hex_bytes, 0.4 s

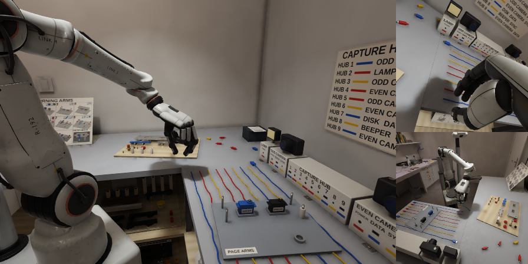R -69 272 706, 2 100 0, 99 -2 -13, 22, tips 21 45 177, 34 89 178, 9 88 178, -14 57 94, -30 55 85. Base. Camera 380, 0 27 96, 100 0 0

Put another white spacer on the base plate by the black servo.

A583E17F38047F7AC4D5D800800800800800800800800800800800800800800800800800800
